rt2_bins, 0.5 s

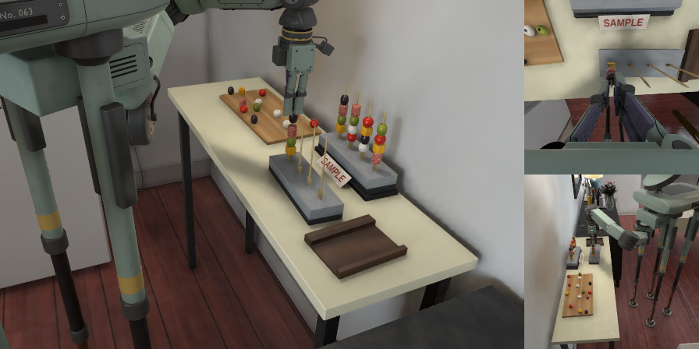R 555 -163 182, 0 0 -100, -52 -86 0, 7. Base. Camera -249 -710 598, 67 52 -53, 63 -78 4

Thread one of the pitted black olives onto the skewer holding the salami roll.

0 128 128 123 128 128 128 237 128 128 128
